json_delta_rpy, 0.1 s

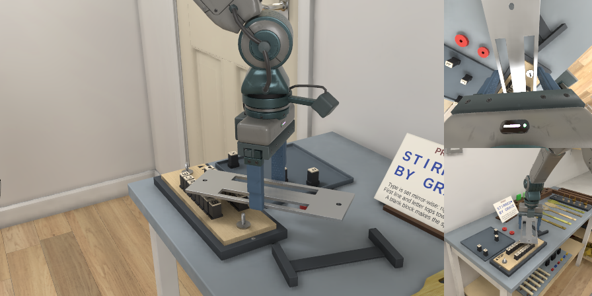R 567 -95 78, 0 0 -100, -72 -70 0, 79. Base. Camera 283 -721 440, 30 87 -39, 94 -34 -5

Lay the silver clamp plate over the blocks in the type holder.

{"arm": {"position": {"x": -6.8, "y": 14.0, "z": 0.4}, "rotation": {"roll": -0.3, "pitch": 0.5, "yaw": -4.5}, "grip": 0.63}}
